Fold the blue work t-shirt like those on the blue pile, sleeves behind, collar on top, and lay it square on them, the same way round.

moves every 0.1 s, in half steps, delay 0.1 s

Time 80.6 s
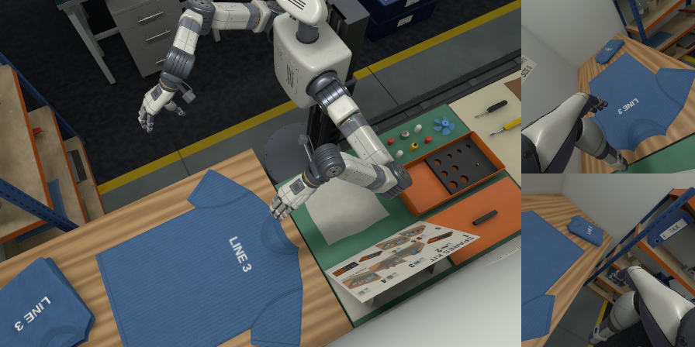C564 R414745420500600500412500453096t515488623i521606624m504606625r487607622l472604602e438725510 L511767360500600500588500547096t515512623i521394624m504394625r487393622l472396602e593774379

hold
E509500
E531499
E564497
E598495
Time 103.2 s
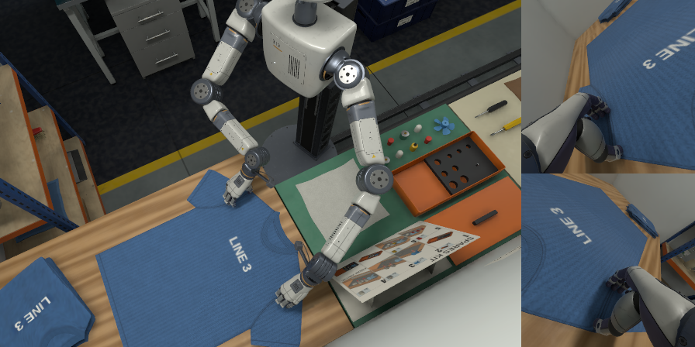C564 R467843391500600499422499438065t515507624i521587626m504587625r488587622l473586610e437784474 L513843303500600500584500555065t515493624i521413626m504413625r488413622l473414610e579774379

hold
Ri500501499
Rm500501501
Rt500505500i500499500m500499500r500494500l499497499 Lt500495500i500501499m500501500r500506500l500502499
R500506500t501514500i500494501m500496500 L500504500t501486500i500505500m500503500
Rt502524498i500488500m500493500r500495500l500497499 Lt502476498i500512500m500507500l500503499
Rt502533493i500482498m500490499r500497500l500499499 Lt502468494i500518499m500511499r500504500l499503499
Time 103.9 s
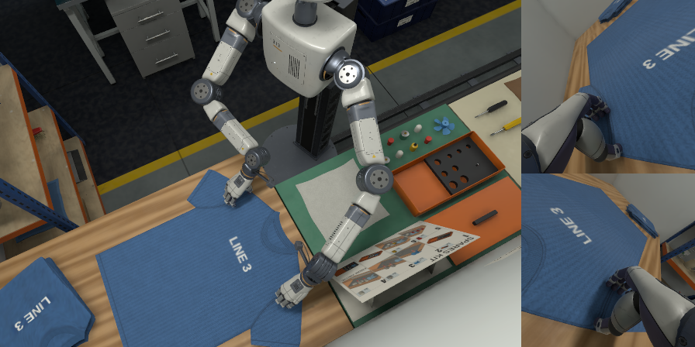C564 R467843391500600499422500438060t515511624i521586625m504586625r488583622l472583610e437784474 L512843303499600500584501555059t515488624i521414625m504414625r488417622l473416610e579774379

R500506500t502523495i500484498m500490499r500494500l500495500 Lt501479495i500515498m500511499r500507500l499506500
Rt500509498m500491500r500490500l500491500 Lt500492498i500511498m500509499r500510500l500510500
Rt499497502i500495500m500493500r500489500l500490500 Lt499503502i500505500m500506501r500510500l500510500
Rt499494502i500498500m500497500r500494500l500494500 Lt499506502i500502500l500506500
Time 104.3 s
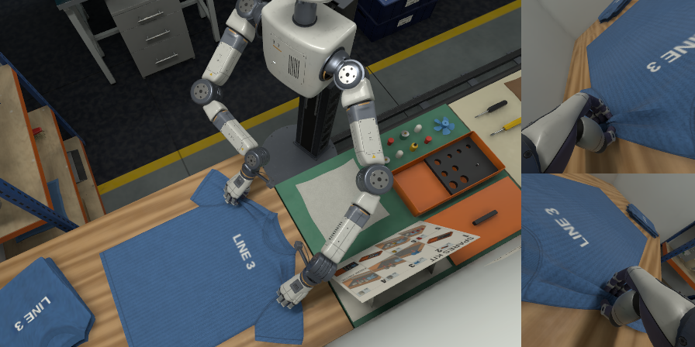C564 R466843391500600499422500438016t517540619i521569624m504573624r488575622l472577609e437784474 L512843303500600500584500555016t517460620i521431624m504427624r488425622l472423609e579774379

Rt499489503i500502501m500501501r500501500l500501500 Lt499511503i500497501m500499501r500499500l500499500
Rt499484503i500506501m500505501r500506500l500505500 Lt499516503i500493501m500495501r500494500l500494500
Rt499484502i500507501m500505501r500506500l500506500 Lt499515502i500493501m500494501r500494500l500493500
Rt499488501i500507501m500505501 Li500493501m500495501r500496500
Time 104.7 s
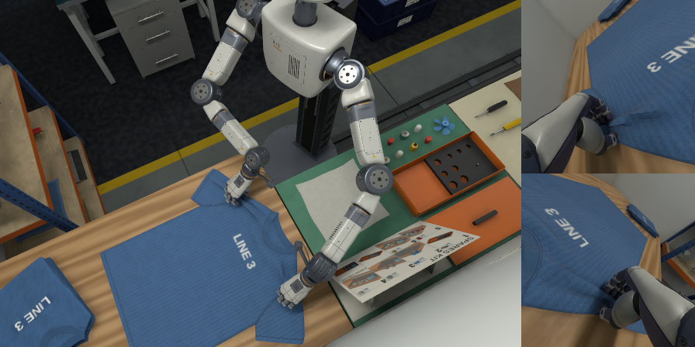C564 R467843391500600499422500438027t515529623i521569625m504572624r488573622l472574609e437784474 L513843303500600500584500555028t515472623i521430625m504429625r488428622l472426609e579774379

Rt500491501i500506501m500504501 Lt500505500m500496500
Rt500494501i500505501 Li500496500
Lm500497500
Rt500505500i500499500m500500501r500494500l500494500 Lt500496500i500501500m500500501r500506500l500506500
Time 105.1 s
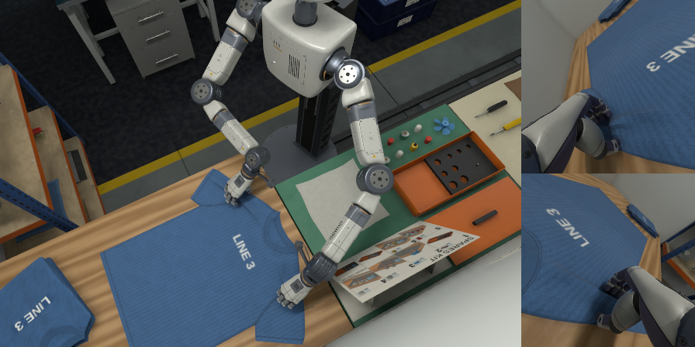C564 R467843391500600499422500438045t515515625i521576626m504576625r488576622l472578609e437784474 L513843303500600500584500555043t515482624i521424625m504424625r488424622l472422609e579774379

Rt501515498i500493499m500497500 Lt501488499i500506500m500503500
Rt502524495i500489498m500495499 Lt502480496i500511498m500505499
Rt502522494i500488497m500493498r500497500l500498500 Lt502479495i500513498m500507499r500502500l500502500
Rt501516495i500489498m500493499r500496500l500496500 Lt501484495i500511498m500507499r500503500l500504500
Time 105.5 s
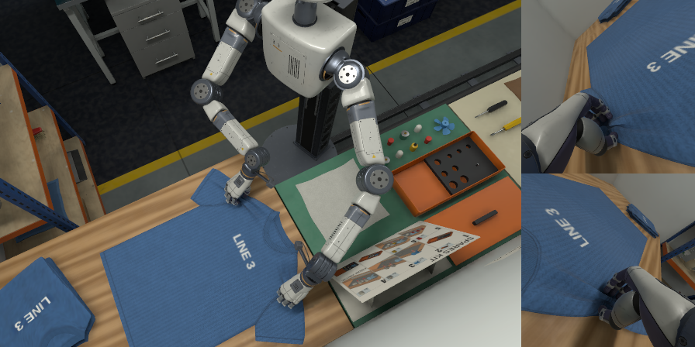C564 R466843391500600499422500438021t516534622i521568624m504572624r488570622l472572609e437784474 L512843303500600500584500555022t516467622i521432624m504428624r488430622l472427609e579774379

Rt500505499i500494499r500496500l500496500 Lt500494499r500505500l501505500
Rt500503500i500495499m500497500r500496500l500496500 Lm500504500r500505500l501505500
Rt500501501m500497500r500496500l500496500 Lt499501501i500503500r500505500l500504500
Rt500504499i500494499m500497500l500496500 Lt500496499i500505499m500503500l500503500
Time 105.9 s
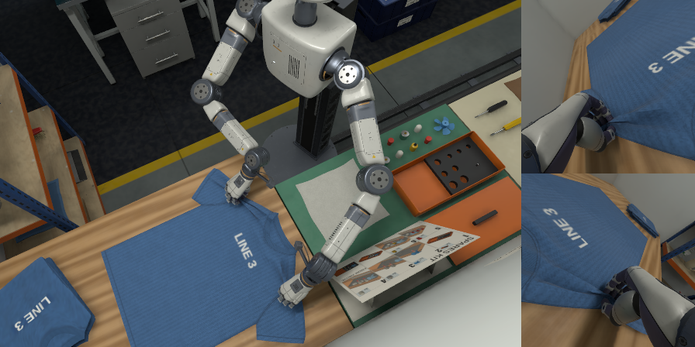C564 R467843391500600500422500438007t517542619i521562623m504566623r488565622l472568609e437784474 L513843303500600500584500555009t517459621i521437624m504434624r488435622l473433609e579774379

Rt500504499m500497500r500497500 Lm500503500r500503500l500503500
Rt501512495i499490497m500495499l501497500 Lt501488495i499509497m500505499
Ri499490497m500495499r500498500 Lt501488495r500502500l500502500
Rt501515494i499488497m500494499r500498500l500498500 Lt502484493i499512497m500505499
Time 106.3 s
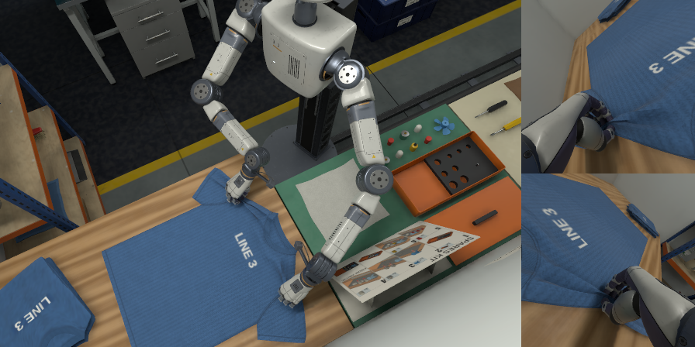C564 R467843391500600500422500438003t517544620i521561623m504562623r488562622l472563609e437784474 L513843303500600500584500555004t516457620i521439624m504438623r488438622l472437609e579774379

Rt502516493i500486496r500497500l500498500 Lt502483492i500513496m500505499r500502500l500502500
Rt502517492m500494498l500498500 Lt502482492i500514496r500502500
Rt502518491i499484495m501493498r500497500l500497500 Lt502481491i500515495m500506498r500503500l500502500
Li499516495l500502500
Rt502519491r500498500l500498500 Lt502480490m500506498r500502500l500502500
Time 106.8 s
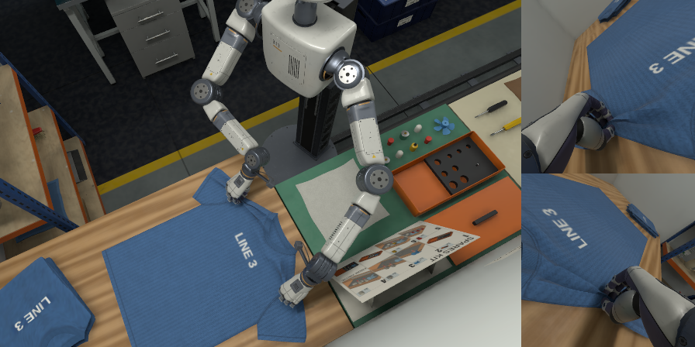C564 R467843391500600499422500438001t517544620i521560625m504560624r488558622l472560609e437784474 L513843303500600500584500555002t517457621i521439625m504439624r488441622l472439609e579774379

Rt502520491i500484494m500493498r500498500l500498500 Li499516494r500502500l500502500
Rt502521490 Lt502479490i499517494m501506498
Ri500483494m500492497r500498499l500498500 Ll500501500
Lm500507498r500501500l500501500
Ri499482493r500498500 Lt502478489i499518493r500502500l500501500
Rt502522489m500492497
Lm501507497l500501500
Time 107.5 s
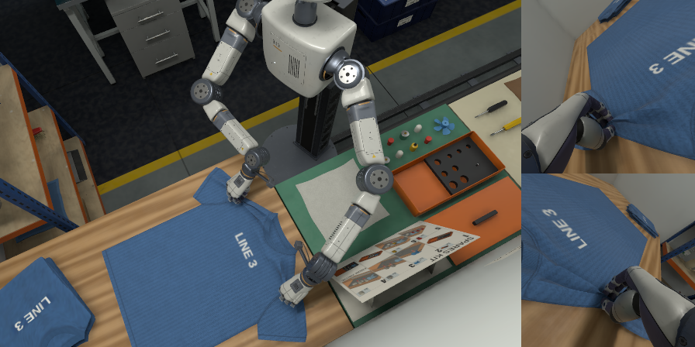C564 R467843391500600499422500438001t517544621i521560625m504559625r488555622l472556609e437784474 L512843304500600500584500555002t516457621i520440625m504441624r488444622l472442609e579774379

Ri499482493 Lt503477489
Rm501492497l500499500
Rr500499500
Ri499481493 Li500519493
R498504501 L499502498r500501499l500501500
R500494500t502523489m500491496 L499494498
R500482500 L500482500m500508497r500501500
R499472498i501481492r500499499l500499500 L500472500t502477488
